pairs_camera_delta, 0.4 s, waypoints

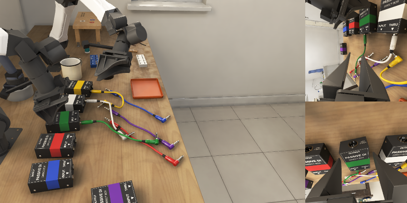R -328 42 789, 28 74 61, -22 -57 80, 75. L -190 -90 853, -23 86 -45, 7 48 88, 27. Camera 548, 5 -83 -56

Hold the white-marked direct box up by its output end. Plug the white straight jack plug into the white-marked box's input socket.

R: position x=-10 y=-51 z=+33 rotation rx=+0.4 ry=+11.5 rz=-8.1 | L: position x=-23 y=+35 z=+53 rotation rx=+27.0 ry=-5.9 rz=+1.5
